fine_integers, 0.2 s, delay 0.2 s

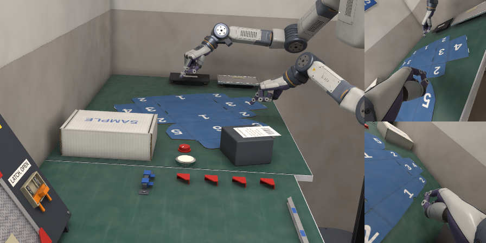R 615 -344 68, 14 9 -99, 85 51 16, 0, tips 32 78 94, 28 107 124, 5 40 64, -10 37 59, -22 37 55. L 355 13 56, 15 -9 -98, -84 51 -17, 0, tips 33 -78 95, 28 -107 124, 6 -40 64, -10 -38 59, -22 -37 55. Camera 615 1524 520, 2 -94 -33, -100 -3 5
61464,-34398,6846,15052,26588,2208,0,3241,7809,9443,2818,10687,12378,532,3976,6391,-998,3736,5887,-2158,3730,5475,35510,1272,5607,-14907,26561,-2317,0,3296,-7795,9479,2810,-10662,12387,550,-4011,6417,-997,-3750,5855,-2228,-3748,5477

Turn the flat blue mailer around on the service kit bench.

62431,-34236,2238,14829,26644,2297,0,3240,7801,9441,2899,11114,12131,538,3970,6460,-1017,3754,5865,-2154,3709,5500,35410,1407,2196,-14711,26675,-2367,0,3295,-7788,9476,2897,-11114,12131,546,-3989,6436,-1002,-3763,5870,-2192,-3712,5498
